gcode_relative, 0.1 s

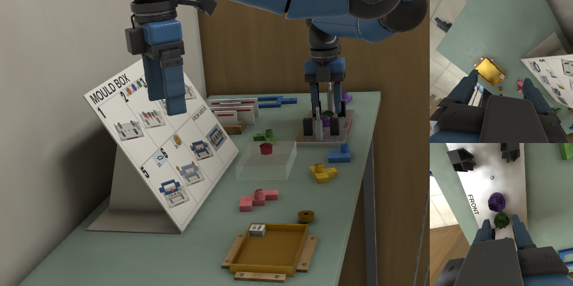R 127 -543 45, 0 0 -100, 86 -50 0, 44. L 611 15 283, 0 0 -100, 11 -99 0, 91. Base. Camera 771 1067 565, -20 -93 -32, -96 24 -10

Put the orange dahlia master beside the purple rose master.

T1 G91 G1 X7.6 Y-0.6 Z11.9 A-0.1 B0.1 C0.2 S47.8
T2 G91 G1 X-19.4 Y-5.0 Z-16.9 A0.0 B0.0 C4.2 S88.6
